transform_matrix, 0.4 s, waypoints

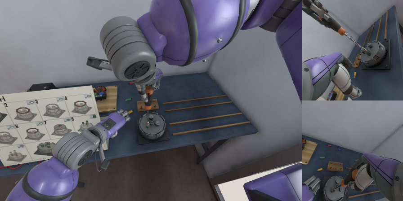R 402 -76 269, 0 0 -100, 82 -57 0, 24, tips 11 27 124, 24 63 125, 7 68 126, -10 43 56. L 408 48 95, 41 -3 -91, -59 75 -29, 70, tips 15 -4 125, 21 -89 125, 4 -89 125, -12 -90 122. Base. Camera 132 -20 539, 65 -17 -74, -25 -97 0
right matrix: 0.568 0.823 0.003 0.402 0.823 -0.568 0.003 -0.076 0.005 0.001 -1.000 0.269; gripper: 0.024; thumb: 0.011 0.027 0.124; index: 0.024 0.063 0.125; middle: 0.007 0.068 0.126; ring: -0.010 0.043 0.056
left matrix: -0.694 -0.589 0.415 0.408 -0.657 0.753 -0.028 0.048 -0.296 -0.292 -0.910 0.095; gripper: 0.070; thumb: 0.015 -0.004 0.125; index: 0.021 -0.089 0.125; middle: 0.004 -0.089 0.125; ring: -0.012 -0.090 0.122
base: 0.000 0.000 0.000

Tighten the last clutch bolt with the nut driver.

right matrix: 0.210 0.978 -0.002 0.402 0.978 -0.210 0.003 -0.076 0.003 -0.003 -1.000 0.269; gripper: 0.032; thumb: 0.011 0.022 0.124; index: 0.023 0.069 0.125; middle: 0.008 0.074 0.126; ring: -0.010 0.042 0.056
left matrix: -0.694 -0.589 0.415 0.408 -0.657 0.754 -0.028 0.048 -0.296 -0.292 -0.910 0.094; thumb: 0.015 -0.005 0.125; index: 0.021 -0.090 0.125; middle: 0.004 -0.090 0.125
